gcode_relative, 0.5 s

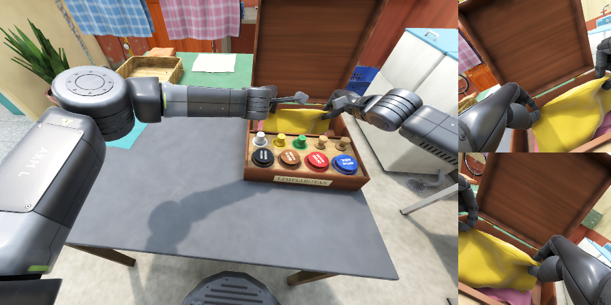R 656 -272 902, 35 18 -92, 94 -3 35, 0, tips 15 39 125, 17 51 126, 7 45 63, -10 43 56, -22 42 51. L 662 -99 906, 33 -31 -89, -93 4 -36, 0, tips 16 -45 123, 16 -60 124, 7 -45 63, -11 -43 56, -22 -42 51. Base. Head 5 42. Camera 144 5 1283, 64 7 -76, 9 -100 -1

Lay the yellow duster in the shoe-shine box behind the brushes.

T1 G91 G1 X31.0 Y-0.5 Z-29.3 A-0.1 B-2.8 C-0.3 S0.0
T2 G91 G1 X34.7 Y-1.3 Z-30.5 A-0.1 B-2.7 C-0.1 S0.5
